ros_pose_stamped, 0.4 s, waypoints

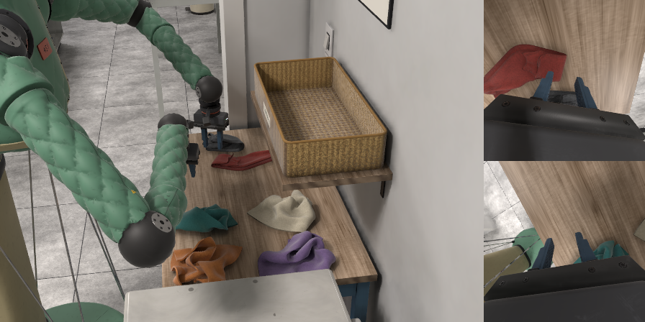R 481 10 901, 9 37 -93, 97 -25 -1, 43. L 585 249 854, 0 0 -100, -90 45 0, 42. Base. Camera 495 -1550 1871, 9 85 -52, 99 -12 -3
right_pose: {position: {x: 0.4810, y: 0.0098, z: 0.9009}, orientation: {x: -0.777, y: -0.600, z: -0.151, w: 0.120}}
right_gripper: {position: 0.0425}
left_pose: {position: {x: 0.5851, y: 0.2486, z: 0.8541}, orientation: {x: 0.527, y: -0.850, z: 0.002, w: 0.001}}
left_gripper: {position: 0.0421}
base: {forward: 0.0000, left: 0.0000, turn_left: 0.000}

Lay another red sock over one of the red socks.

right_pose: {position: {x: 0.4809, y: 0.0100, z: 0.9011}, orientation: {x: -0.777, y: -0.600, z: -0.151, w: 0.120}}
left_pose: {position: {x: 0.6381, y: 0.2614, z: 0.8602}, orientation: {x: 0.607, y: -0.795, z: 0.001, w: 0.001}}
left_gripper: {position: 0.0451}
